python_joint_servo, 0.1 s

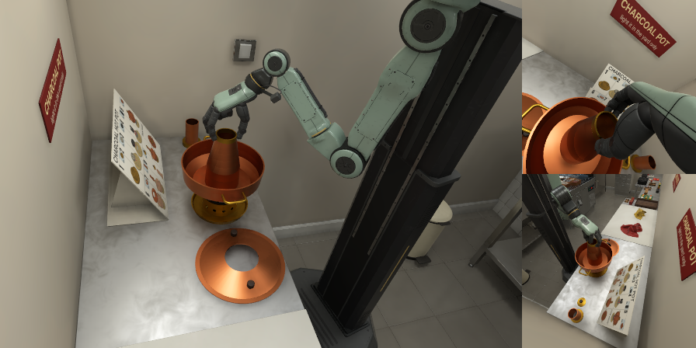R joints 56 3 129 21 -100 -27, 392 -303 308, 0 0 -100, 94 -33 0, 57, tips 20 18 149, 31 94 151, 8 95 150, -14 51 68. Torso joints 829. Camera 824 536 942, -44 -63 -63, -87 47 14
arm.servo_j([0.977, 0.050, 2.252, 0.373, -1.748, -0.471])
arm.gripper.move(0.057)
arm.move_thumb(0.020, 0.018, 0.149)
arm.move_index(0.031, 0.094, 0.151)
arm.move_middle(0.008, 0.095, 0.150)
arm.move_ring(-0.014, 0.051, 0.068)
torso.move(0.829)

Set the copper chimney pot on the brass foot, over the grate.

arm.servo_j([0.980, 0.018, 2.225, 0.371, -1.690, -0.496])
arm.gripper.move(0.042)
arm.move_thumb(0.022, 0.052, 0.141)
arm.move_index(0.029, 0.076, 0.148)
arm.move_middle(0.008, 0.078, 0.146)
arm.move_ring(-0.013, 0.051, 0.068)
